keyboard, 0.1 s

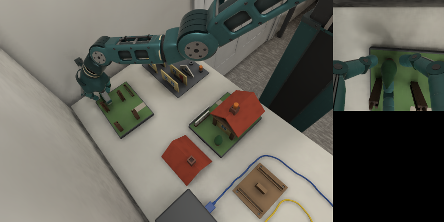R -322 599 406, -12 99 5, 98 11 18, 41, tips 0 -29 152, 25 15 153, -25 14 152. Base. Camera 1464, -11 87 47, 99 13 0

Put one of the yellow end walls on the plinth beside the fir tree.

> r2
